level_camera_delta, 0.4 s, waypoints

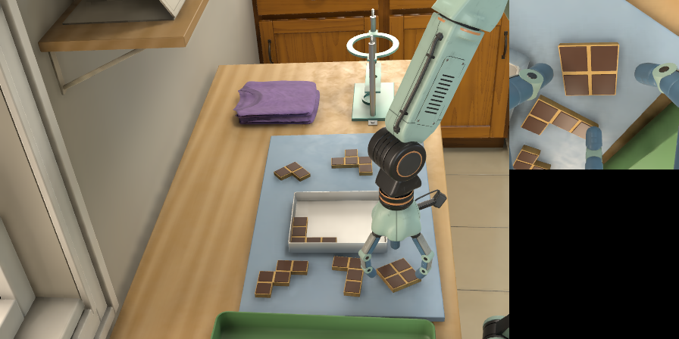R 158 943 948, 0 100 0, -14 0 -99, 83, tips 0 -49 147, 43 25 147, -43 25 147. Base. Camera 1868, -7 59 80, 99 12 0

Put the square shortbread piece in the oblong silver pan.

R513536510500499500499t500500500i500500500m500500500
